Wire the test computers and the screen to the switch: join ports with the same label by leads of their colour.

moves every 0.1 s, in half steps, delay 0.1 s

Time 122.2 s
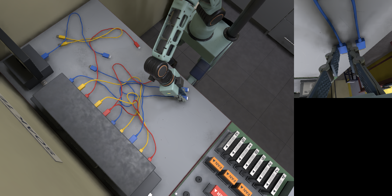C570 R568737337557582492514500599019e562637411

hold
hold
hold
R494494498500502500500
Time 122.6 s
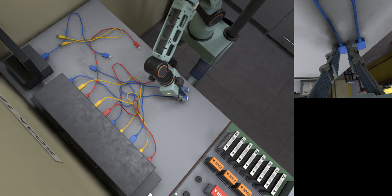C570 R568737337557582492514500599018e562637411

R486482500500506500500
R473462504500510500500
R463446504500514500500
R458438506500516500500
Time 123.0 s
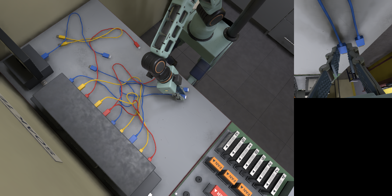C570 R563729337556582488521500598018e564635414

R457436507500518500500
R456436504501518498500
R459442497499522497500
R471460478498530499500
